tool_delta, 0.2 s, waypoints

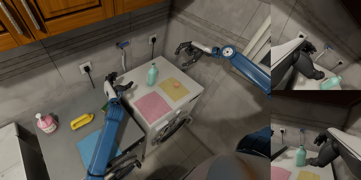R 317 644 793, -63 77 8, -45 -44 78, 74, tips 21 19 177, 34 114 178, 9 114 177, -14 57 94, -30 55 85. L -83 682 633, 52 26 82, 84 5 -54, 106, tips 21 -3 176, 30 -130 178, 6 -130 178, -18 -131 173, -40 -133 153. Camera 949, 0 78 62, 100 0 0

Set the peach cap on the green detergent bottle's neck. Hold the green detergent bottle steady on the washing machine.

R463465553527487472501t500500500i500500500m500500501r500500500l501500501 L487527572500499500501t500500500i500499501m500500500r500501500l500500501
